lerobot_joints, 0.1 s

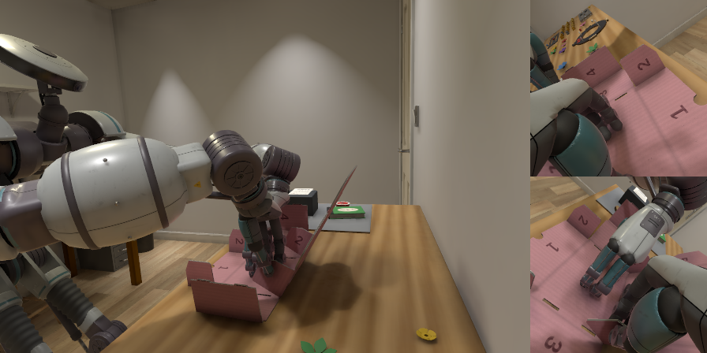R joints 108 42 -70 84 103 -69 -55, 826 -138 73, 14 0 -99, 2 100 0, 0, tips 20 48 153, 30 66 154, 6 67 155. L joints 103 30 -70 86 97 -70 -42, 770 -18 23, 0 0 -100, 2 100 0, 64, tips 21 -17 153, 30 -103 154, 6 -99 154. Torso joints 364. Base. Camera 1033 -727 351, -32 93 -16, 95 32 -6
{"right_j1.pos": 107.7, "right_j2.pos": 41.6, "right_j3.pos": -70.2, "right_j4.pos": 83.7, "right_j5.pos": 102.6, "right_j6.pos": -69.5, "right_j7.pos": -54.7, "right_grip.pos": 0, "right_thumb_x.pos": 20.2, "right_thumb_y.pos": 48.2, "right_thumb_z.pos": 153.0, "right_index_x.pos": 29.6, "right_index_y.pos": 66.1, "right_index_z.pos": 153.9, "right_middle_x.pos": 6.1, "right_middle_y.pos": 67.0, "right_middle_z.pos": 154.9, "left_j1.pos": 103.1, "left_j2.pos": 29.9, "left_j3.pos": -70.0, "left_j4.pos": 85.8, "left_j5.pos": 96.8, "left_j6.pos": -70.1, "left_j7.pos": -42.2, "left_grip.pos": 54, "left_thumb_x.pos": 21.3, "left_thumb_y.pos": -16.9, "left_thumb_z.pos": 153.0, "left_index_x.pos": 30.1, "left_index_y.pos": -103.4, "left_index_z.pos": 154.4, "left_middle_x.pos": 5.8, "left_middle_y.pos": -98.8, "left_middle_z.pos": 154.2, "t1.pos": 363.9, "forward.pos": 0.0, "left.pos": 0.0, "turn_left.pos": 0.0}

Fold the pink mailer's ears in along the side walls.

{"right_j1.pos": 109.3, "right_j2.pos": 36.7, "right_j3.pos": -70.4, "right_j4.pos": 73.4, "right_j5.pos": 106.1, "right_j6.pos": -74.8, "right_j7.pos": -57.4, "right_grip.pos": 0, "right_thumb_x.pos": 23.8, "right_thumb_y.pos": 65.2, "right_thumb_z.pos": 147.0, "right_index_x.pos": 29.1, "right_index_y.pos": 57.0, "right_index_z.pos": 150.0, "right_middle_x.pos": 5.7, "right_middle_y.pos": 61.2, "right_middle_z.pos": 151.6, "left_j1.pos": 102.0, "left_j2.pos": 29.8, "left_j3.pos": -70.4, "left_j4.pos": 85.1, "left_j5.pos": 96.4, "left_j6.pos": -69.3, "left_j7.pos": -43.2, "left_grip.pos": 51, "left_thumb_x.pos": 21.3, "left_thumb_y.pos": -18.4, "left_thumb_z.pos": 153.0, "left_index_x.pos": 30.1, "left_index_y.pos": -98.7, "left_index_z.pos": 154.5, "left_middle_x.pos": 5.8, "left_middle_y.pos": -99.2, "left_middle_z.pos": 154.2, "t1.pos": 364.6, "forward.pos": 0.0, "left.pos": 0.1, "turn_left.pos": 0.0}
